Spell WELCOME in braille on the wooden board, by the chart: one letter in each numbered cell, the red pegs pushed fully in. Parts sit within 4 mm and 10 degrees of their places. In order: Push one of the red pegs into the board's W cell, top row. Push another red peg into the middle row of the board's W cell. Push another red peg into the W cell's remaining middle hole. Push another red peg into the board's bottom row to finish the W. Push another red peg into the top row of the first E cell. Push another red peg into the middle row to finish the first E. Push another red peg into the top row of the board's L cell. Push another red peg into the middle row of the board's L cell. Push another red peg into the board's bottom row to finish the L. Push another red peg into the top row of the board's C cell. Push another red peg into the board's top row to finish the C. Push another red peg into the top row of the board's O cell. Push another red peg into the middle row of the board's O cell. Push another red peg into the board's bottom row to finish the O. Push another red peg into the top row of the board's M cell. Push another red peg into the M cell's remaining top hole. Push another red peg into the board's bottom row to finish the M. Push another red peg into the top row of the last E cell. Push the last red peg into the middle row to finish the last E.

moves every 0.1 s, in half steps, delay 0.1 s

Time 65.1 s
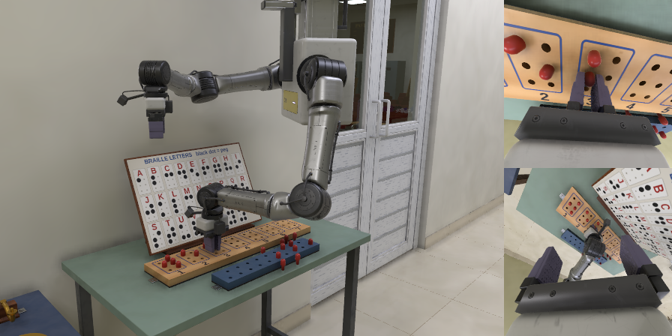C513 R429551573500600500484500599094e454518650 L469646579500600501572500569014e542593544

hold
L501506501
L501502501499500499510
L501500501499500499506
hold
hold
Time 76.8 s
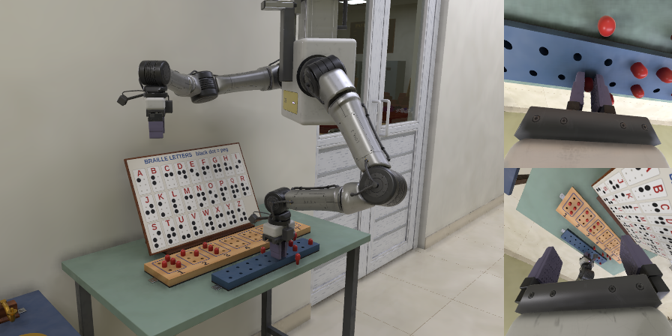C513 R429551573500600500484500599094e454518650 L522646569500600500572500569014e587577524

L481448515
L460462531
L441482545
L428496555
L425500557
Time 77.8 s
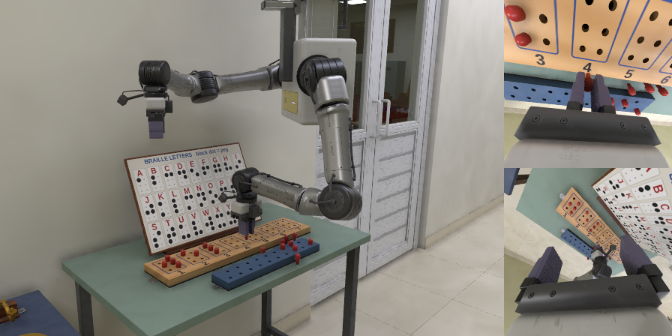C513 R429551573500600500484500599094e454518650 L492635591500600500572500569014e557595546

L430506553
L444514543
L468524524
L488526508
L499520501
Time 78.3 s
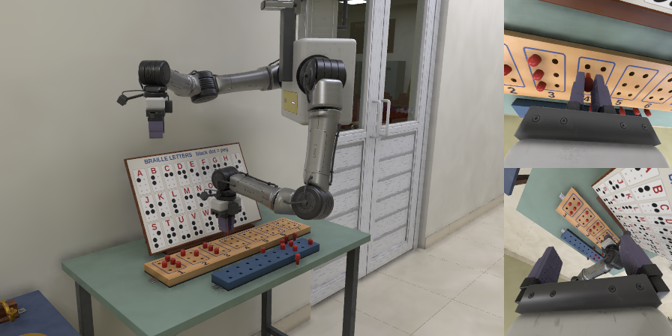C513 R429551573500600500484500599094e454518650 L478639602500600500572500569014e545598556

L499510501
hold
hold
hold
L500504500
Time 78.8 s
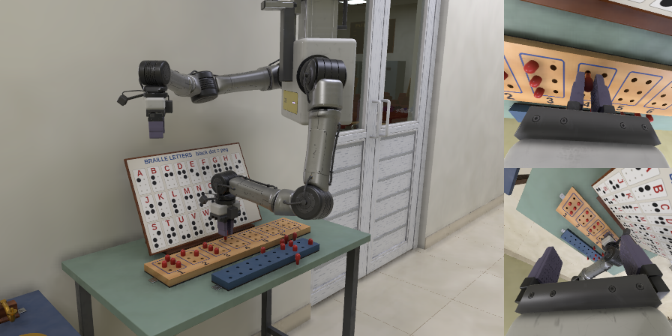C513 R429551573500600500484500599094e454518650 L478641602500600500572500569014e545598556

L500508500
L501514499
L501520499
L500528500
L500532500
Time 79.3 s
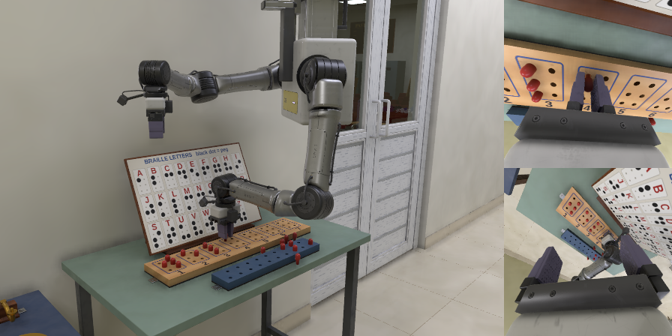C513 R429551573500600500484500599094e454518650 L478644602500600500572500569014e546598556

L501526499
hold
hold
L500506500
L500500500500500500510
L500500500500500500506
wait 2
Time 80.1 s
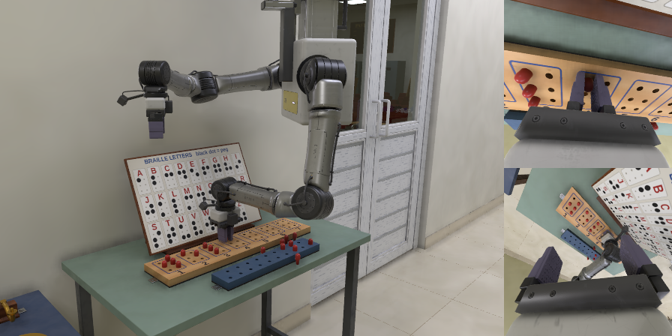C513 R429551573500600500484500599094e454518650 L478647602500600500572500569015e546598556

hold
hold
L500494500500500500506
L501474499
L506454497
L529454484
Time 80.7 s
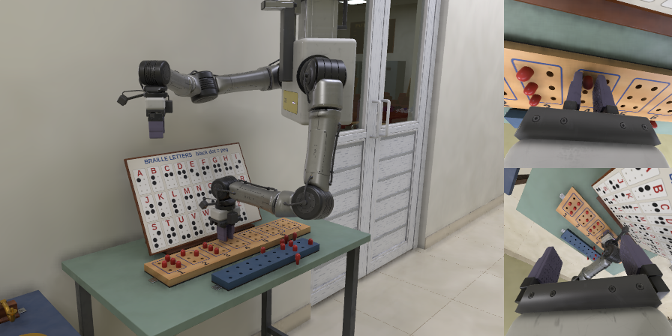C513 R429551573500600500484500599094e454518650 L478644602500600500572500569020e546598556

L557470467
L577488454e573490455
L584496450
L584500453
L582502453
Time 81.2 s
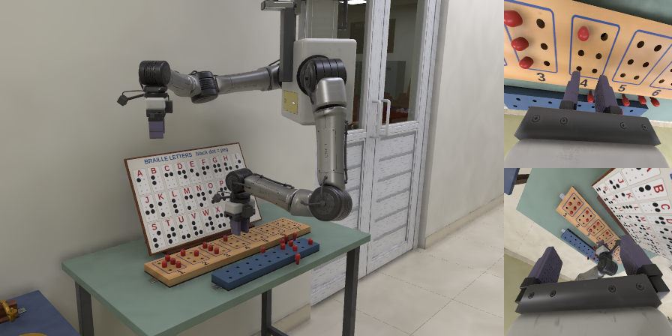C513 R429551573500600500484500599094e454518650 L495637592500600500572500569026e564594543

L568508459
L549512471
L526516484
L512516495
L501510499
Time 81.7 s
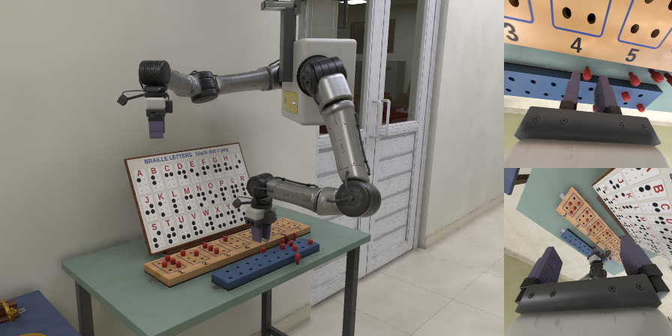C513 R429551573500600500484500599094e454518650 L509640584500600500572500569026e575588536

L500504500
hold
hold
L500522500
L499544501
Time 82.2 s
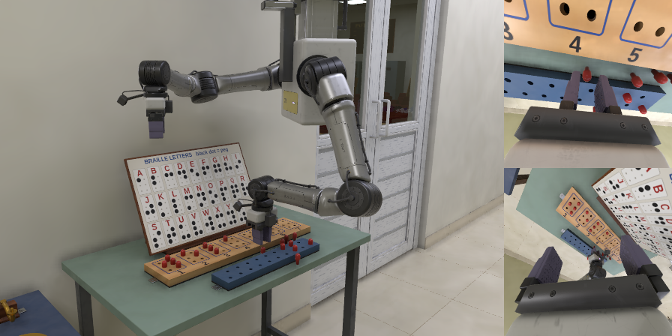C513 R429551573500600500484500599094e454518650 L509642584500600500572500569026e575589536

L499540501
L500524500
L500510500
hold
hold
